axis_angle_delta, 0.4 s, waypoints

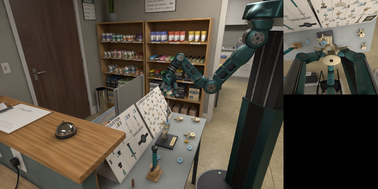R 462 -235 354, 0 -1 -100, -99 -10 0, 35, tips 0 -25 152, 24 14 152, -22 12 152. Base. Camera 966 709 780, -29 -88 -37, -95 32 -3

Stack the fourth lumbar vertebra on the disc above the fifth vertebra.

position: 2.7 3.9 0.8; rotation: 0.03 0.02 1.00 7.5; gripper: 2.0; thumb: 0.0 1.2 -0.5; index: -1.6 -0.9 -0.7; middle: 1.6 -0.9 -0.7
base: 0.0 0.0 0.0
